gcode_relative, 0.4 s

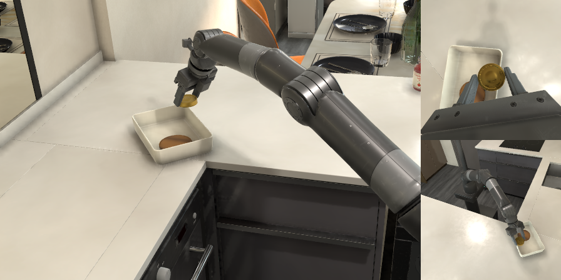R 777 -500 104, 45 -26 -85, -49 -87 0, 60. Camera 180 960 850, 30 -82 -49, -95 -31 -7

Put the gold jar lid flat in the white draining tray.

G91 G1 X53.1 Y24.7 Z-41.6 A-1.0 B-1.4 C-0.1 S47.9
